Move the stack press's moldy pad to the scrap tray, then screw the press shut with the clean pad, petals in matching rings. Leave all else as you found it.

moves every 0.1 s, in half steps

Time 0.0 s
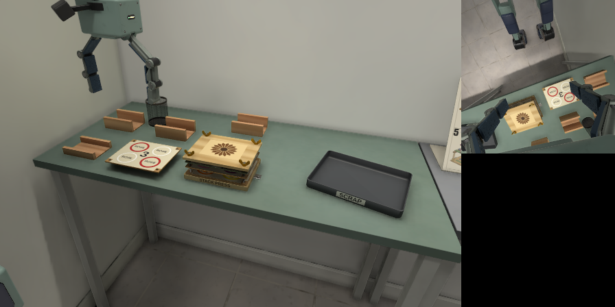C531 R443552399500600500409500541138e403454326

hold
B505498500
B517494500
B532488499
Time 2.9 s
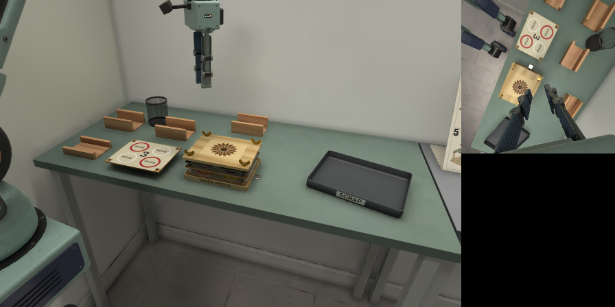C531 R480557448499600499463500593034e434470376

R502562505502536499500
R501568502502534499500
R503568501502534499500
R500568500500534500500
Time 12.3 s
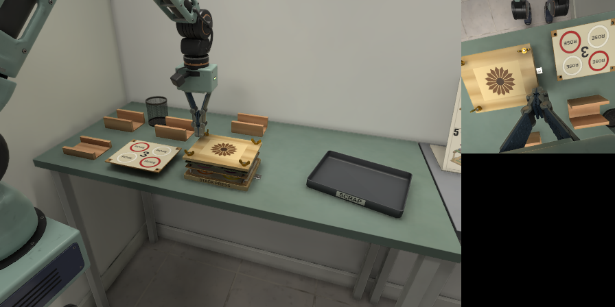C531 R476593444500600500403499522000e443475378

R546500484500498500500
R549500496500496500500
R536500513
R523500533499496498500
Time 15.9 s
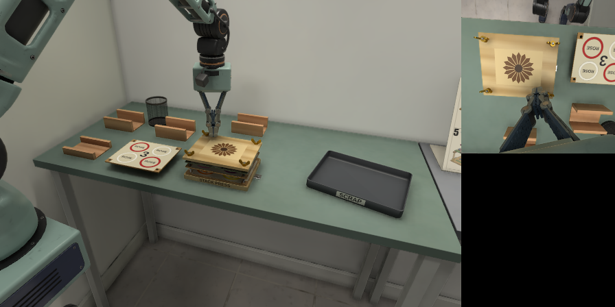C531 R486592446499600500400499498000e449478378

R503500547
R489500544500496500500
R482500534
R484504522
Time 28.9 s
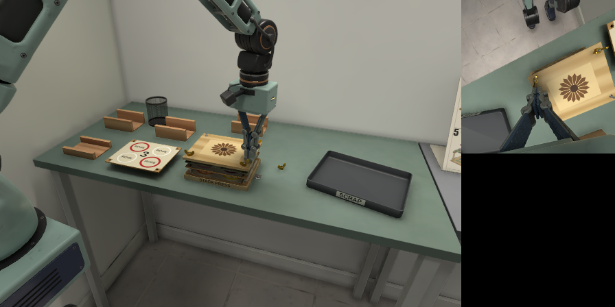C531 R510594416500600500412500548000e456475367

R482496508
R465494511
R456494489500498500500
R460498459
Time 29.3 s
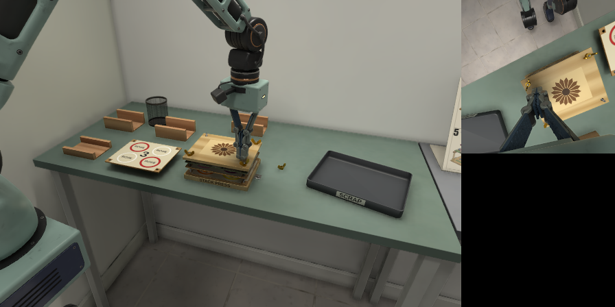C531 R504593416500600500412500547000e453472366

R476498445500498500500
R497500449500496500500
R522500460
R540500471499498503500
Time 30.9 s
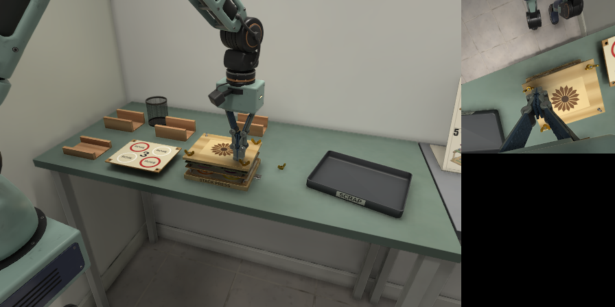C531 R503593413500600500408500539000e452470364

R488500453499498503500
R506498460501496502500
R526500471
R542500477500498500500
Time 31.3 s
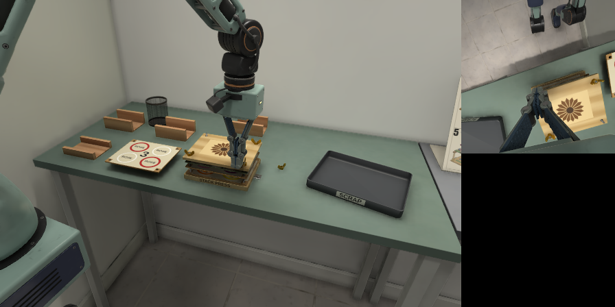C531 R503593405499600501407499537000e451468359

R548500490497498499500
R538500507498496501500
R528500529
R523500542501498497500
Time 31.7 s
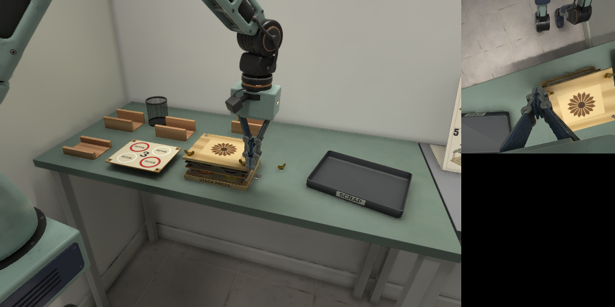C531 R511593406499600500406499535000e457472361

R509500546501498497500
R490500537500496500500
R471500528
R457500521502498499500
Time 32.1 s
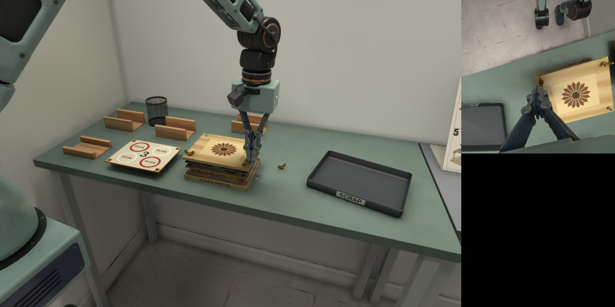C531 R510593414499600500405499533000e457474365

R454500509502496499500
R462500493500496500500
R472500471
R481500456501498502500
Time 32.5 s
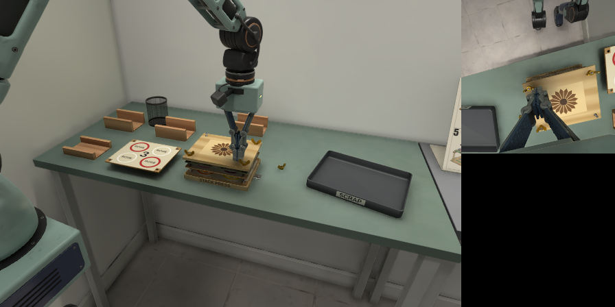C531 R502593413500600501405500530000e452470363

R492500451499498503500
R509498461498496501500
R530500474
R545500482500498500500
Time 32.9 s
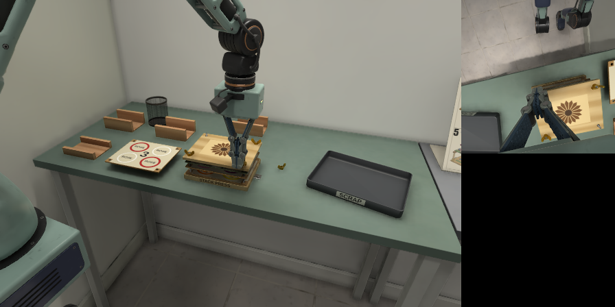C531 R502593405500600500404500528000e452468359

R548500494500498500500
R537500510500496500500
R524500531
R518500545499498498500
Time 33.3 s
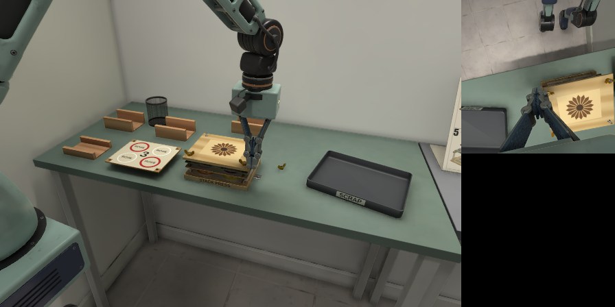C531 R511593406499600500403499526000e457472361

R506500548499496498500
R487500536500496500500
R469500524
R454500516502498499500
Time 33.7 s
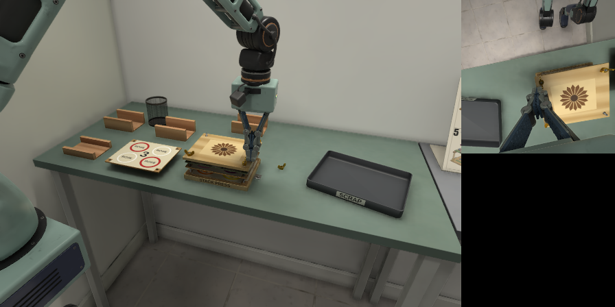C531 R510593414500600500403500524000e457473364

R452500506500496500500
R462500488500496500500
R476500469
R486500454501498502500
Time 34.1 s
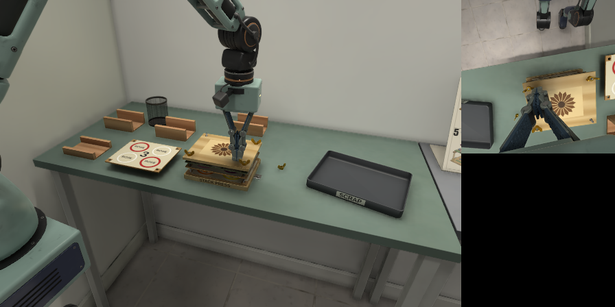C531 R502593413500600501402500521000e452470362

R498500451499496503500
R512500462
R531500476500498500500
R546500486500498500500
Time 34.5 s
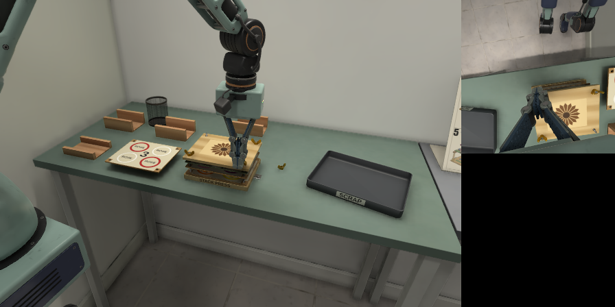C531 R504593404499600501402499519000e453468358

R548500499498496501500
R537500514
R521500532499498498500
R511500545501496497500
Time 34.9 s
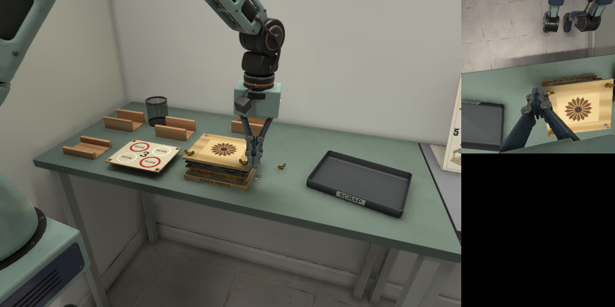C531 R512593407499600500401499517000e457472361

R498498545
R487500534500498500500
R468500523500496500500
R455500511
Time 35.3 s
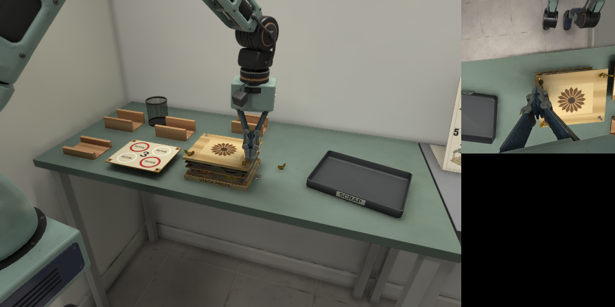C531 R509593415499600500401499514000e457473364

R455498498502496499500
R465498485
R479500468500498500500
R490500457498498501500
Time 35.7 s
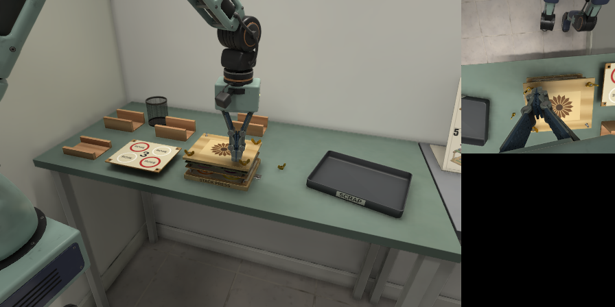C531 R501592411500600500401500512000e452469361

R505500456500496500500
R517500464
R532500479498496501500
R545500493498496501500
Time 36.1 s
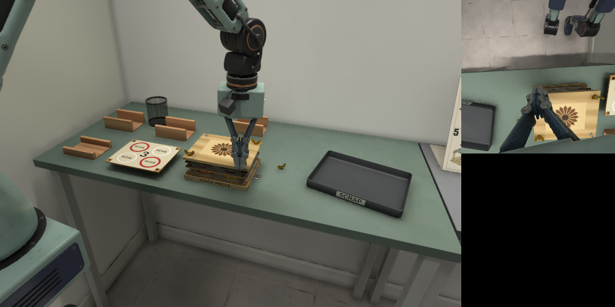C531 R505592404500600500400500510000e453468358

R544502505
R535500515500498500500
R519500533500496500500
R508500547
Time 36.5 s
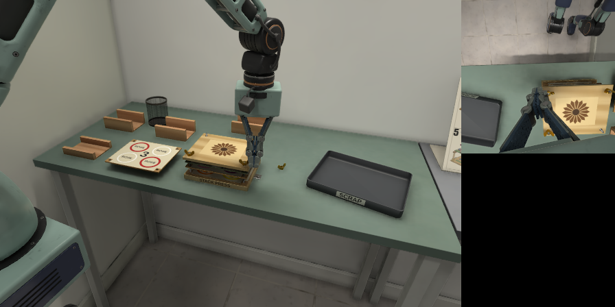C531 R512592406499600500400499508000e458472360

R493500544500496500500
R487500534
R486504524
R492506517
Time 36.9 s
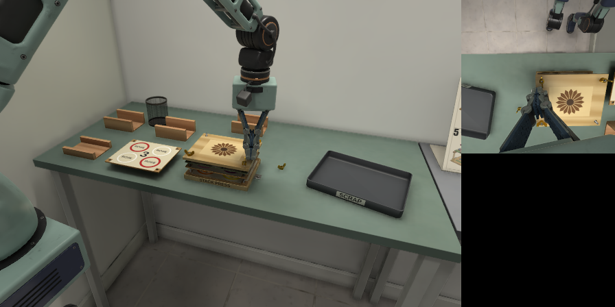C531 R510592415499600500400499506000e458474364

R497504508
R499502503
hold
hold
R500500500500500500523
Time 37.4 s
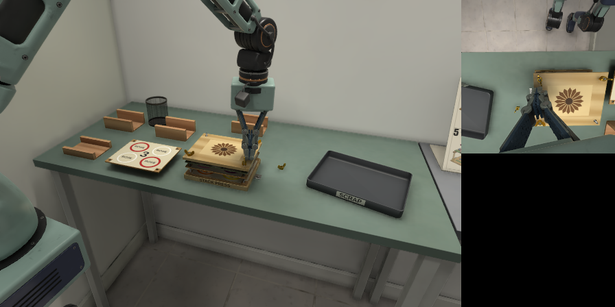C531 R510593416499600500400499506000e458475365

hold
hold
hold
hold
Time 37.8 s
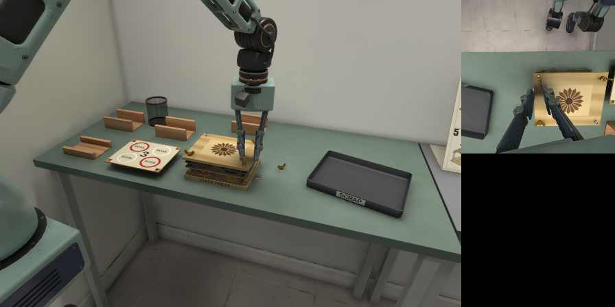C531 R510593416499600500400499506023e458475365

hold
hold
R489500496500498500500
R480500489500496500500
R484498479502496499500
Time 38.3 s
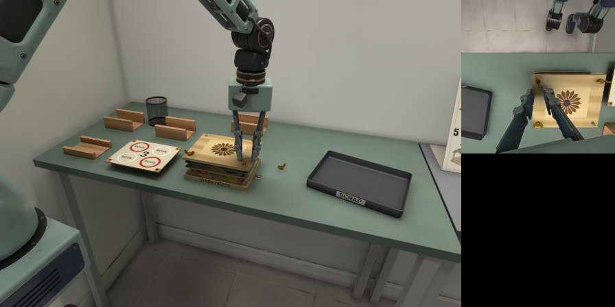C531 R508593415499600500400499504023e457473364

R494500472500496500500
R499500472500496500500
R499500478500496500500
R499498487
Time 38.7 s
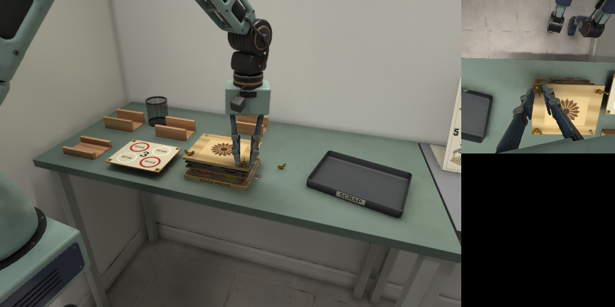C531 R507593410500600501400500501023e456471361

hold
hold
R500502500500500500477
hold
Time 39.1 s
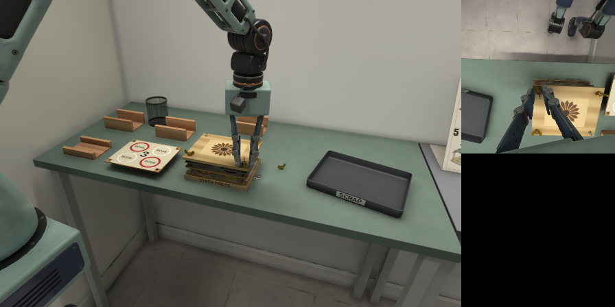C531 R507593409500600501400500501016e456471360

R500500500
hold
hold
hold
hold
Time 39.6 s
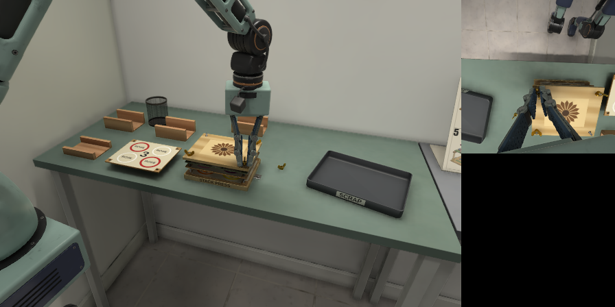C531 R507593409500600501400500501011e456471360

R502496499
R502492499
R500492500
hold
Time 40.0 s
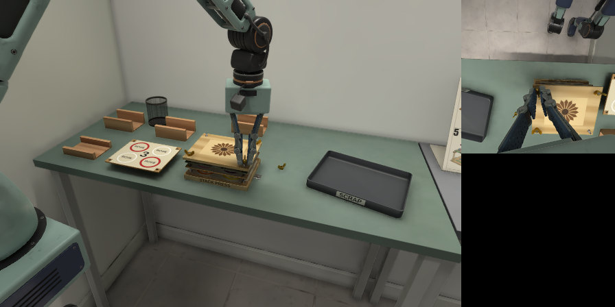C531 R507592409500600501400500501011e455470360

hold
hold
R500490500
R502480499
R511474500500506500500
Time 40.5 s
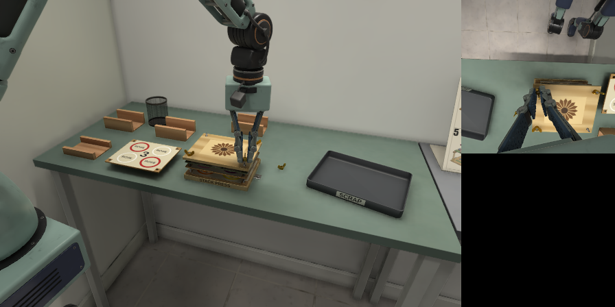C531 R507590409500600501400500501011e454470359

R519474498500514500500
R531484495498524501500
R542494492500532500500
R550502493500536500500
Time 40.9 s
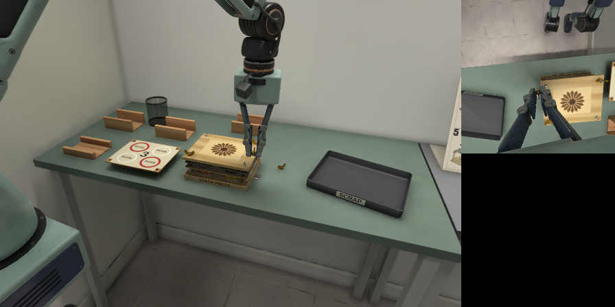C531 R513586409499600500402499518011e456471360

R549502492500538500500
R545504493500538500500
R539508494499536498500e522518506
R530518498499536498500
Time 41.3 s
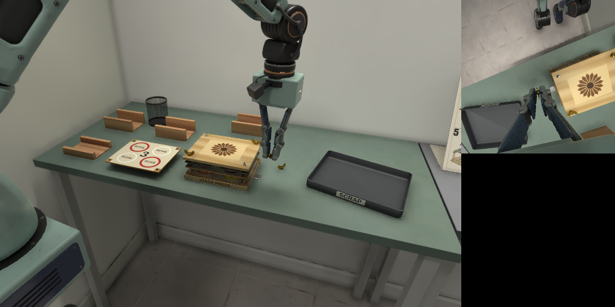C531 R523587407499600500411499545011e461475362

R521530497502538499500
R511540500502538499500
R502546499500536500500
R498548501499536498500
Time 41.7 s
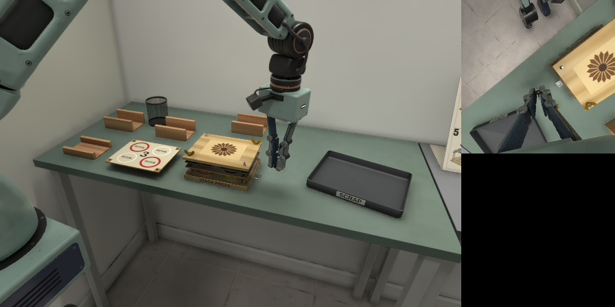C531 R526595407499600500427499568011e464479365

R500550500499536498500
R500548500500536500500
R500546500500534500500
R500540500500528500500
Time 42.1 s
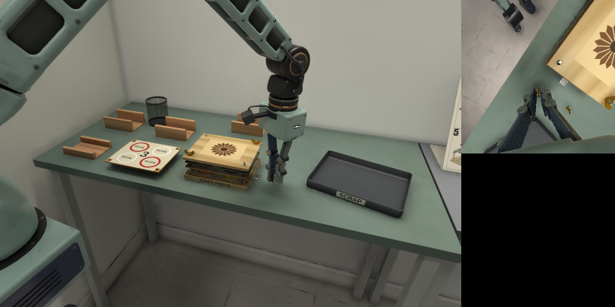C531 R526606407499600500448500585011e466484370

R500532500502518499500
R500522500
R500512500500502500500
R500506500
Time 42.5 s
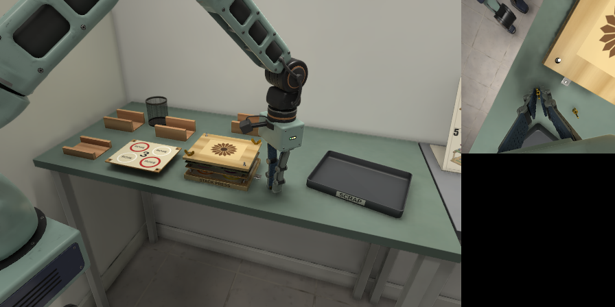C531 R526611407499600500455499589011e467486371

hold
hold
R500500500500500500512
hold
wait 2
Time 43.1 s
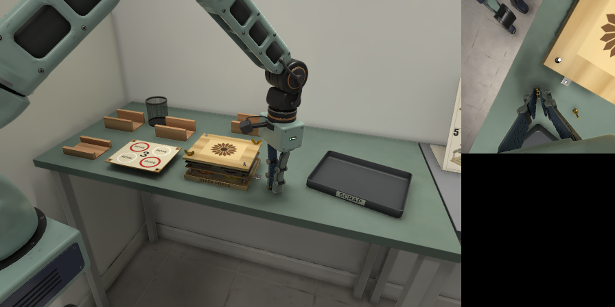C531 R526611407499600500455499589012e467486371

hold
hold
hold
R500490500500502500500
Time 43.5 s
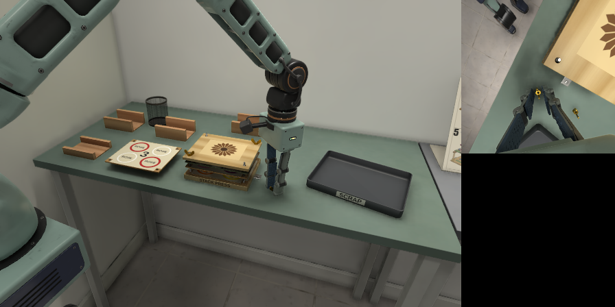C531 R526611407499600500455499589023e467486371

R500476500
R497452499500506500500
R500430500500508500500
R498416505500512500500
